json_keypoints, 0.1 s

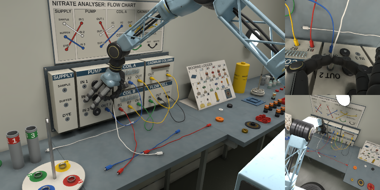R 924 53 189, 29 -1 -96, 4 100 0, 0, tips 0 -14 159, 30 117 164, 0 8 161, -30 116 164. Base. Camera 13 701 652, 67 -65 -37, -68 -73 3
{"arm": {"points": [888.7, 54.3, 303.4, 923.5, 42.9, 188.6, 924.4, 62.9, 188.7], "thumb": [0.0, -13.6, 158.6], "index": [30.3, 116.8, 163.7], "middle": [0.0, 7.7, 160.7], "ring": [-30.3, 115.7, 164.2]}, "base": [0.0, 0.0, 0.000]}

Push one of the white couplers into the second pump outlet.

{"arm": {"points": [897.9, 53.8, 305.4, 934.7, 42.3, 191.2, 935.4, 62.4, 191.2], "thumb": [0.0, -8.9, 156.0], "index": [30.3, 116.4, 164.1], "middle": [0.0, 0.2, 156.7], "ring": [-30.3, 116.5, 163.5]}, "base": [0.2, 0.0, 0.000]}
